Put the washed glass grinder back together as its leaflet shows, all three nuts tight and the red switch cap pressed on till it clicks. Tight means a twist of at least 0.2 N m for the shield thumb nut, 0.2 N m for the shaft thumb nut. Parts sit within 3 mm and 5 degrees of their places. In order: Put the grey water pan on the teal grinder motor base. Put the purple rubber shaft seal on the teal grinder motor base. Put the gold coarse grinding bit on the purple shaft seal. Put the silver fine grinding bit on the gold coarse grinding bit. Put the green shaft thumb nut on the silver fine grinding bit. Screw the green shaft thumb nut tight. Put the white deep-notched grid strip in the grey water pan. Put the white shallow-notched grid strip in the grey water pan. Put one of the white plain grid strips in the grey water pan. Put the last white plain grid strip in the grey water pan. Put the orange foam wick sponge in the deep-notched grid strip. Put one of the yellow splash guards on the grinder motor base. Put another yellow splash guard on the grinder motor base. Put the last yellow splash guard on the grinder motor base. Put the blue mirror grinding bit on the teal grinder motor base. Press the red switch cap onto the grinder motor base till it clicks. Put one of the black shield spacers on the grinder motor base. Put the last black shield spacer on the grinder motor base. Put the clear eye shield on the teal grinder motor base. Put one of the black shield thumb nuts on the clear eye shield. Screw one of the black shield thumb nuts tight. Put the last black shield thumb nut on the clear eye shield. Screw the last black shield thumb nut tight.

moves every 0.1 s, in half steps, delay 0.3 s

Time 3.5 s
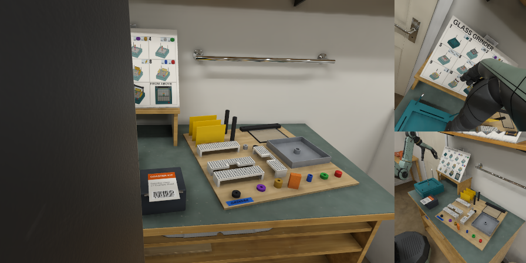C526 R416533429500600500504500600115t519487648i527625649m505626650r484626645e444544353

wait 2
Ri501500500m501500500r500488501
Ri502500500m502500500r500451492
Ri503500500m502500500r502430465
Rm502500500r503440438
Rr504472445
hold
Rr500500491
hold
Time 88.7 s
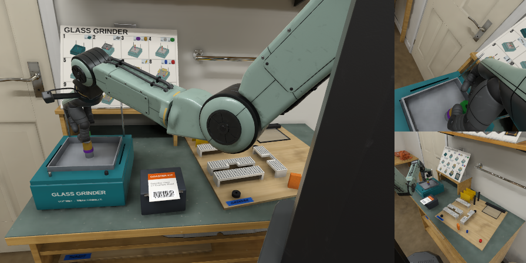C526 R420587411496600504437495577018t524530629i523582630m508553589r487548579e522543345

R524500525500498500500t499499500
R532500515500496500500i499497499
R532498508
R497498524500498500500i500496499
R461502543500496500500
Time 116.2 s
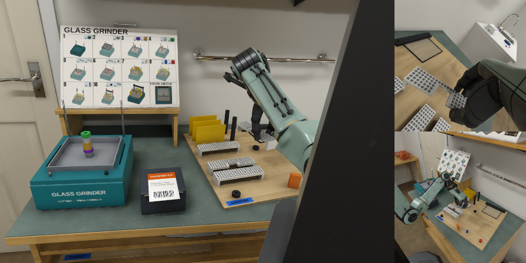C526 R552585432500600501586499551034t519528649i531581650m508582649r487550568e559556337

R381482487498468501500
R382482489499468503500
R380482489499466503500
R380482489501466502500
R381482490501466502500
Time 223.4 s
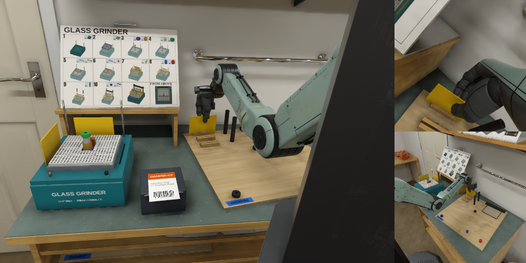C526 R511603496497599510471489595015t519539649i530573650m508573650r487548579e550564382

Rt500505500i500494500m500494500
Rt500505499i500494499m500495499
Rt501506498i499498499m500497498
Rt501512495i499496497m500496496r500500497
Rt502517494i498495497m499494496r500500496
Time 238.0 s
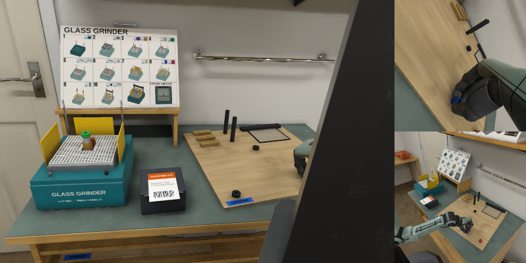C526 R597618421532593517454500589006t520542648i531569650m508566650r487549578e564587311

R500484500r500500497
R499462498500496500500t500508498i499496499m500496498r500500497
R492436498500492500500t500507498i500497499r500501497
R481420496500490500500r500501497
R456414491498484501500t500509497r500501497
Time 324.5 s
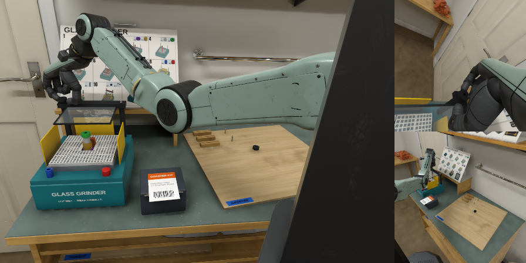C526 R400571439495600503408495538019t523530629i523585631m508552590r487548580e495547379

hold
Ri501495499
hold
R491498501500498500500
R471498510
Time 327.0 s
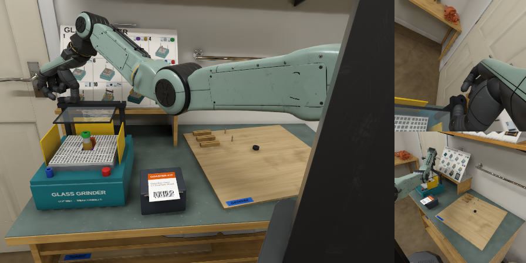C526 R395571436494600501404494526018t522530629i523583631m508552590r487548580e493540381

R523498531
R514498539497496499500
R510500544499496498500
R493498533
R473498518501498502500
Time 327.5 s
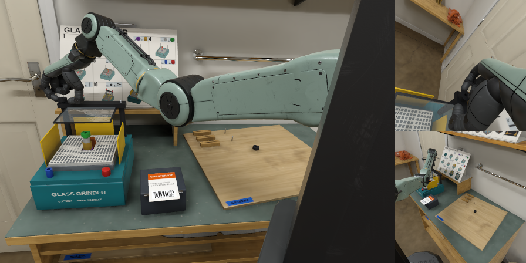C526 R400571437494600502403494523019t522530629i522585631m508552590r487548580e495545381

R471498493501496502500
R481498472
R489500462500498500500
R491500458500496500500
R503500465500496500500
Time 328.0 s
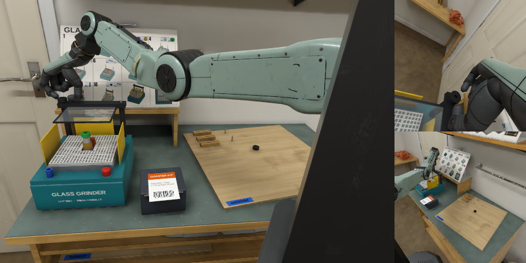C526 R396571441495600501402495520018t521530629i523583631m508552590r487548580e493534384

R526502481500496500500
R532502505
R522500529500498500500
R512498540499496498500
R507500543499496498500
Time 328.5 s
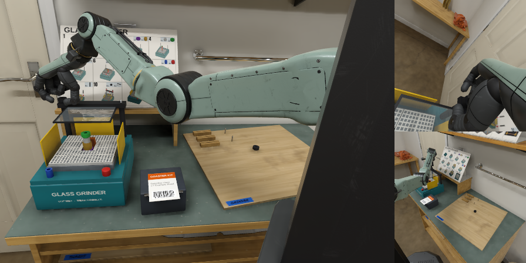C526 R399571434494600501402494516018t522530629i523583631m508552590r487548580e495544381

R498500537500498500500
R483498521
R471498503501498502500
R473498482501496502500
R485498467
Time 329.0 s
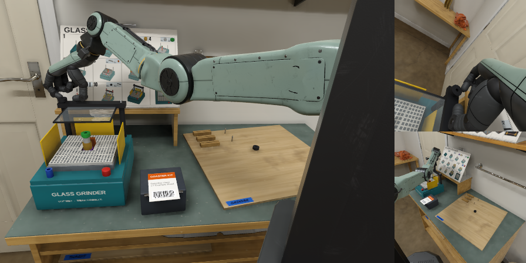C526 R399571443495600500401495513018t522530629i523583631m508552590r487548580e495534386

R496500462500498500500
R496500457500496500500
R510500467500496500500
R531502485500496500500
R532502512
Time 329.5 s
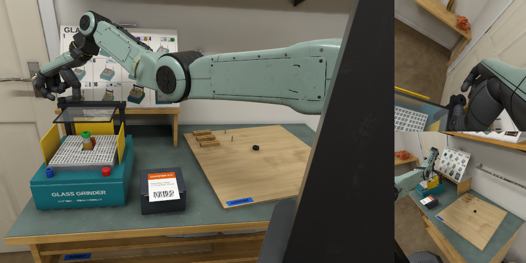C526 R396571436494600501401494510018t522530629i523583631m508552590r487548580e493535383

R518500534499498498500
R506498542499496498500
R503500541500496500500
R496500515
R485498484500498500500
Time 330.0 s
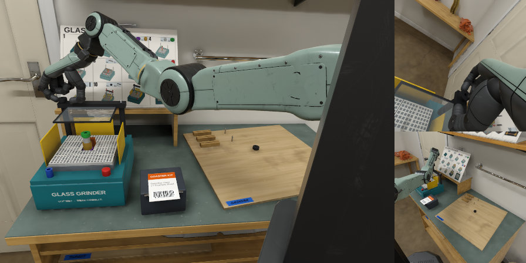C526 R400571438495600501400495507019t522530629i522585631m508552590r487548580e495539384

R480500477
hold
hold
hold
hold
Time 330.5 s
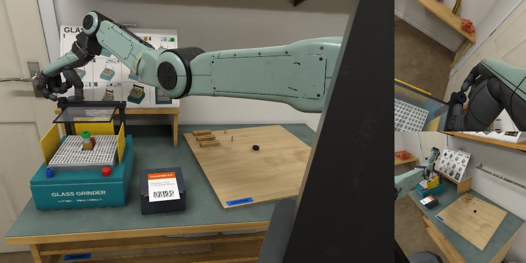C526 R397571438495600500400495505018t522530629i523583631m508552590r487548580e494531386

hold
R501498497t500503500i501497500
Rt500505500i501495500
R500496500498498501500i501495500
Ri500495500
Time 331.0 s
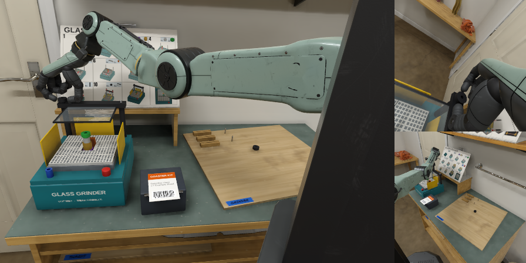C526 R397571439495600500400495505017t522531629i523582631m508552590r487548580e494531386

Rt500497500i500495500
Ri500495500
Rt500501499i500498499
Rt501509497i502493496m500500497r500501498
R502500499t501515494i502488493m500499496r500500496
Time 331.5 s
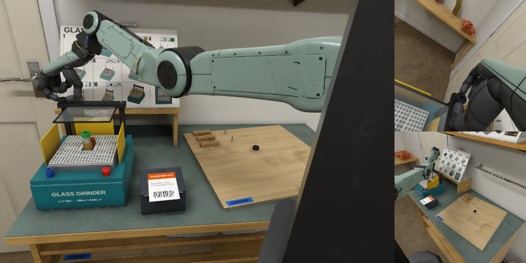C526 R397571439494600500400494504012t522532629i524575631m508552590r487548580e494530386

Ri502488494
Rt501514495i502486494m500500496r500500496
Ri503485493m500500496r500500497
R502500499500508500500t502515494i503484492m500500496r500500497
R502500499502524499500m500500496r500501497
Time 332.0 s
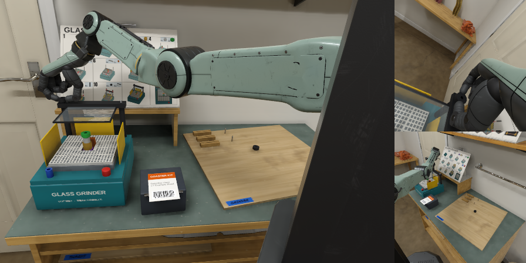C526 R397571439494600500400494504008t522536628i524574630m508552585r487548575e494531386

R502500499502536499500m500500496r500501497
R502500499500538500500t502515493m500500496r500501497
R502500499500538500500
R502500499499538498500m500501498r500501498
R502500499501538497500
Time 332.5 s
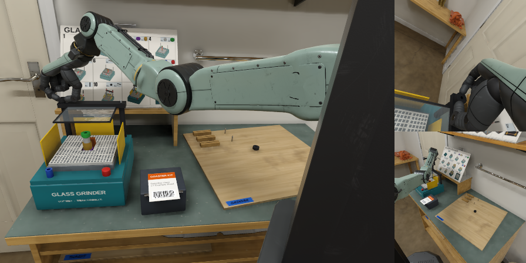C526 R397571439494600501403494523007t522536628i524574631m508552579r487549571e494539383

R502500499502538499500
R502500499500538500500m500502499r500502499
R502500499499538498500
R502500499501538497500
R503500498501538497500
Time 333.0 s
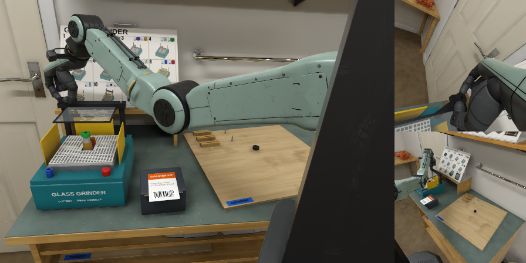C526 R397571439494600503420494559008t521536628i524574631m508553576r487551568e492548375

R503500498499540498500
R503500498499540498500
R502500496502538499500
R503500498501538497500
R503500498499538498500
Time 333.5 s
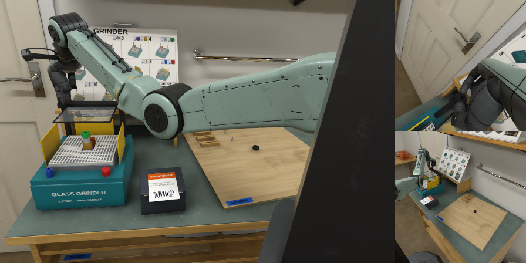C526 R398571438496600504447494584009t520536628i524574631m508554576r487552568e488547370

R503500498499538498500
R503500498499532498500
hold
R503500498500506500500
Rt507515493
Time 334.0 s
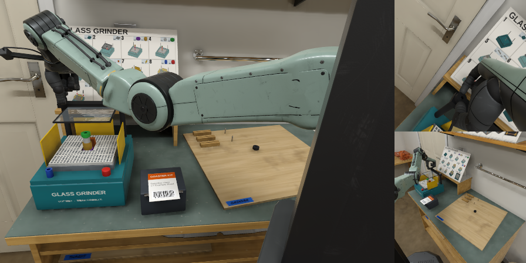C526 R398571438498600506478494597009t519537628i524574631m508554576r487552568e483539367

hold
R502500499499500498500t504508497i502490496
Rt500501500i500499500
Rt500499500i500501500
R502500499
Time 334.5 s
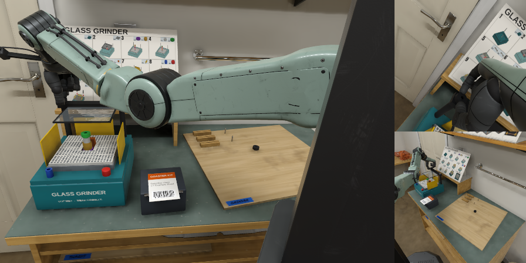C526 R398571438498600506480494598009t519537628i524574631m508554576r487552568e482539366

Rt501499499i500500499
Rt500498500i499500500
Rt500494502i499504500
Rt502492501i499508499m500499506r500498505
Rt503495500m500498509r500497508
Rt503500499i500503499m500498509r500497508
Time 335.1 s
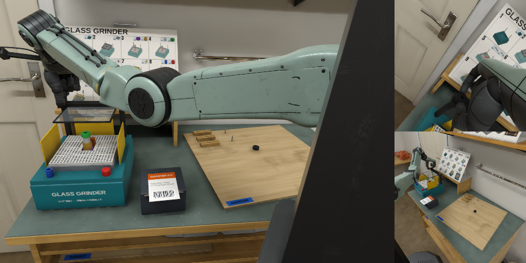C526 R398571438499600505480494598012t518534628i523577631m508554576r487552568e482538366

Ri500499500m500500507r500499506
Rt501502500m500500505r500499504
Rt501501500r500500503
hold
Rm500500501r500500501
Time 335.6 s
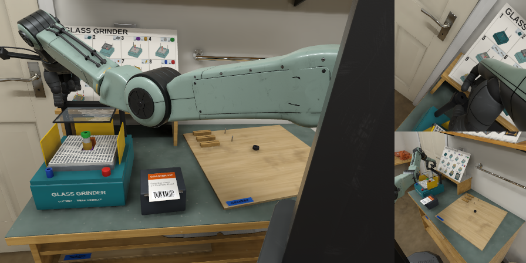C526 R398571438499600505480494598019t521529629i523583630m508553587r487549577e482538366

R500492500
R500474500
R503452501
R510434501500498500500
R524434503500496500500t500498500i500502500
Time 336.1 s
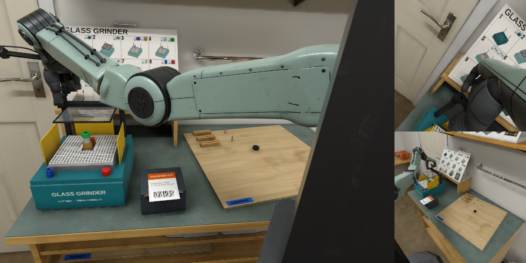C526 R398568438499600505480494598018t522530629i523582630m508552589r487548580e482537366

R543450507500492500500
R558468512499488498500i500501500
R567482514499486498500
R577502514499486498500
R586520515499484498500
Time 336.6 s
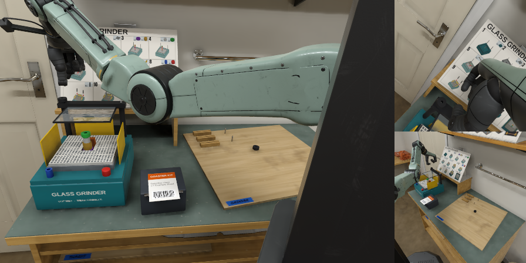C526 R407554440498600506474494596020t522529629i523584630m508552589r487548580e485540369

R597530520499482498500
R608534522497478499500
R614536520497478499500
R615536522499478498500
R613536521499478498500
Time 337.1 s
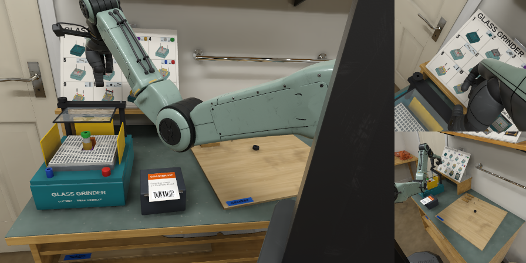C526 R428557444497600506460493591020t522528629i523584630m508552589r487548580e496556374

R614536520497478499500
R615536522497476499500
R615536522499476498500
R615536522498478497500
R613536521497478499500
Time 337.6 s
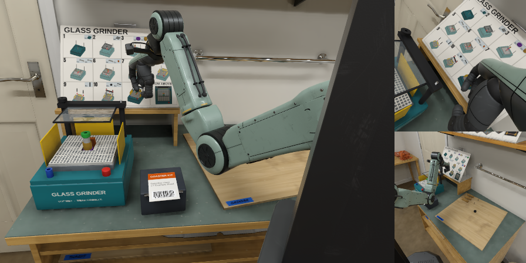C526 R463567450496600505439493579020t522528629i523584630m508552589r487548580e522576380

R613534521497478499500
R615534522499478498500
R613534521499478498500
R613534521497478499500
R613534521498478501500
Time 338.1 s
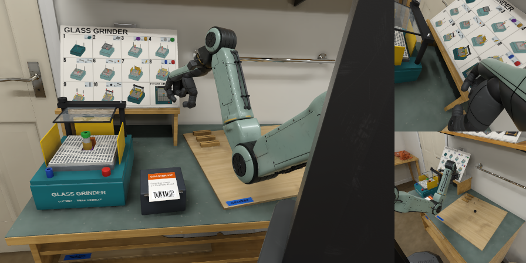C526 R494577456496600504424494564020t522528629i523584630m508552589r487548580e544584383

R613534521500478500500
R613534521499478498500
R611534520499478498500
R613532521500480500500
R613532521500480500500
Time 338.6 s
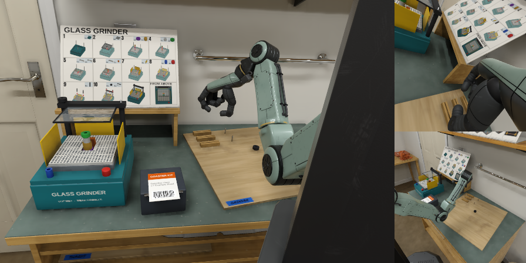C526 R526586462495600503411494546020t522528629i523584630m508552589r487548580e563586385

R607540520499478498500
R600550518499480498500
R579558515499484498500
R553566511501490497500
R528560506502496499500
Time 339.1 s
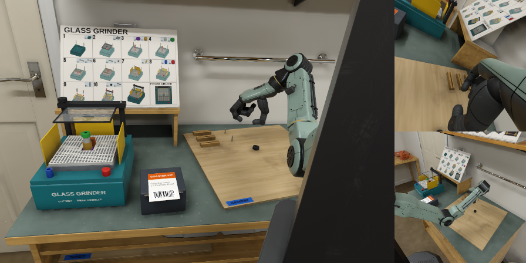C526 R556598468494600501404494527020t522528629i523584630m508552589r487548580e579582389

R510548501
R502528499501500497500
R500510500
hold
R500500500500500500500
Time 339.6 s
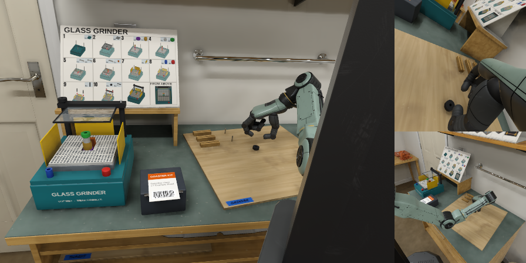C526 R564611470494600501403494522020t522528629i523584630m508552589r487548580e582582388

hold
R500510500
R498526501
R498538501
R498540501
R500538500
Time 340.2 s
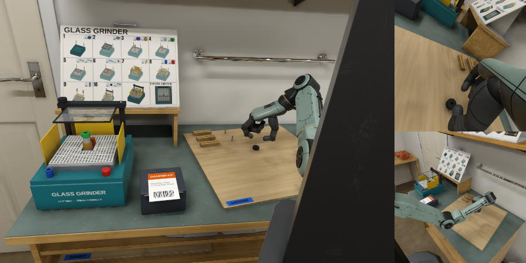C526 R564614470495600501403494522020t522528629i523584630m508552589r487548580e582583387

R500532500t500501500
R501520497t500504500i500496500
Rt500505500i500495500
hold
Ri501495500
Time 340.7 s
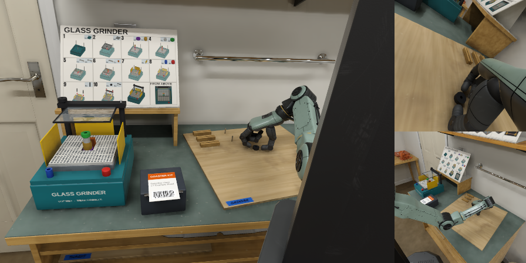C526 R564624470495600501402495522019t522529629i523583630m508552589r487548580e581585385

Rt500501500i501495500
Rt500501500i501495500
Rt500503500i500495500
Rt500500499i500499500
Rt500503498i500497498m500500498r500500498
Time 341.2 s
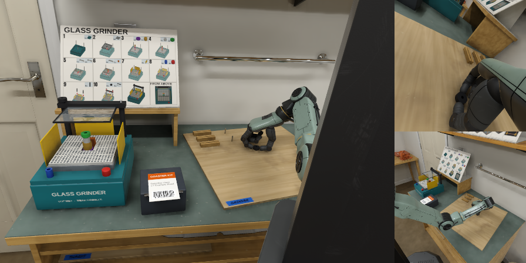C526 R564624470495600501403495522011t522534629i524575630m508552589r487548580e581585385

Rt501506497i501494496m500499496r500500496
Rt501508497i501493496
Rt501508498i502491497m500500496r500500496
Rm500500496r500500497
R500486500m500500496r500500497
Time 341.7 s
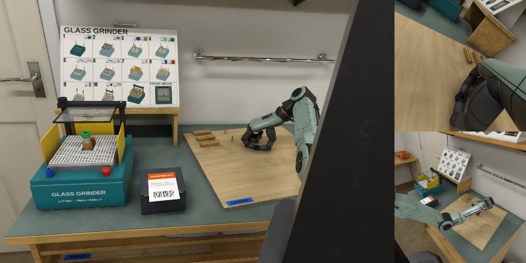C526 R564624470495600501403495522008t523536628i524574630m508552587r487548577e581585385

R498466501t500508497m500500496r500501497
R496444501
R489426498m500500496r500501497
R472410494
R450402490m500501497r500501497
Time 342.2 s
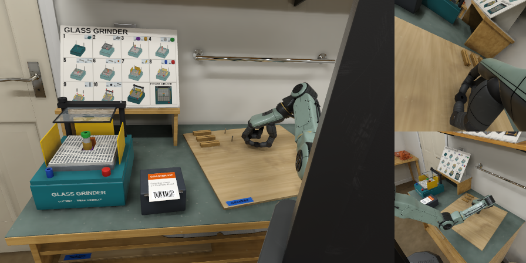C526 R563619470495600501403494522008t522536629i525573631m508552581r487549572e581584386

R425412485
R406432481
R392448478m500501499r499501499
R386460477
R385464475
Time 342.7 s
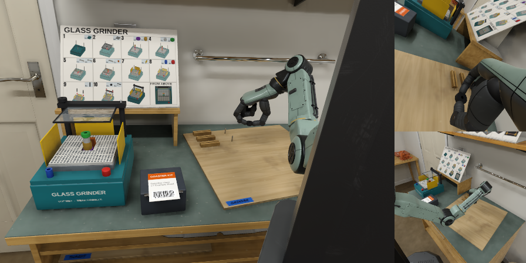C526 R547593466495600502403495522008t522536629i525574631m508553577r487551568e574581390

R385464475
R386464477
R385466478
R384466476
R385464475
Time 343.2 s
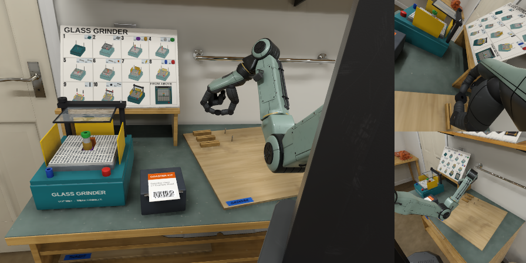C526 R515583460495600501403495522008t522536629i525574631m508554576r486551567e558580391

R385462475
R385464475
R385464475
R385466475
R386466477
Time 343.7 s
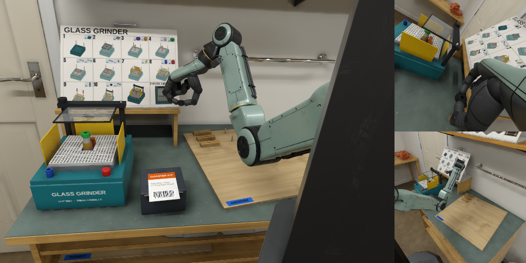C526 R486574453495600501402495522008t522536629i525574631m508554576r486551567e543576391

R386466477
R396476477
R409490481
R436508487
R464524493
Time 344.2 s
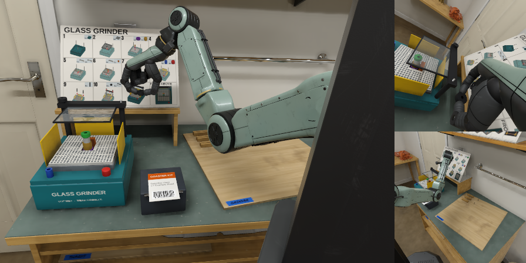C526 R451564446495600501402495522008t522536629i525574631m508554576r486551567e521564390

R486524497
hold
hold
hold
Rt502508497
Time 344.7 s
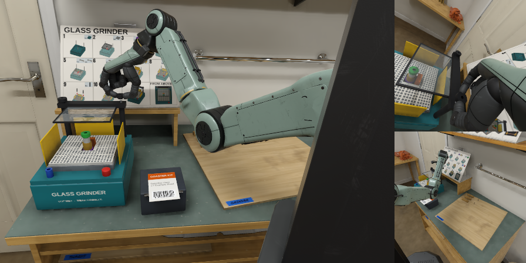C526 R441568444495600501402495522008t522536629i525574631m508554576r486551567e516564387

R501502502
R499504503
R499506503
R501506502
R500508500
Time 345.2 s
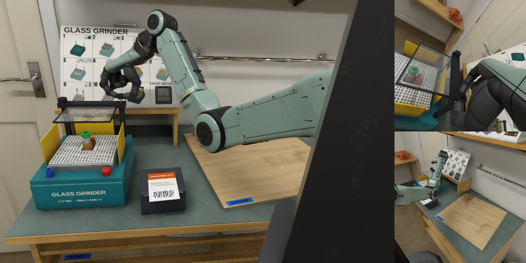C526 R441568444495600501403495522008t523536629i525573631m508554576r486551567e516564387

R500508500
R500508500
hold
hold
R502500499500516500500
